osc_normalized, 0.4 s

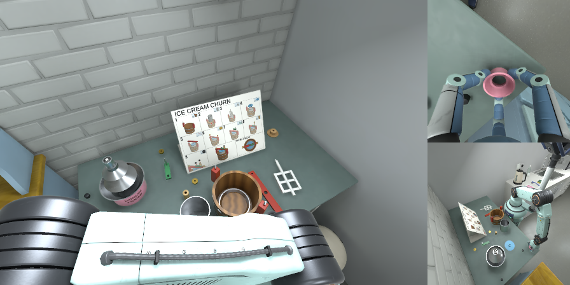R 236 441 19, 0 0 -100, 12 99 0, 36, tips 0 -25 147, 23 13 147, -23 14 147. Base. Camera 29 162 804, 50 -40 -77, -62 -79 0

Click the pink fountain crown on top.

[0.179, -0.115, 0.299, 0.000, 0.000, 0.000, 0.73, 0.000, 0.095, -0.072, -0.105, -0.058, -0.109, 0.107, -0.059, -0.116, 0.000, 0.000, 0.000]
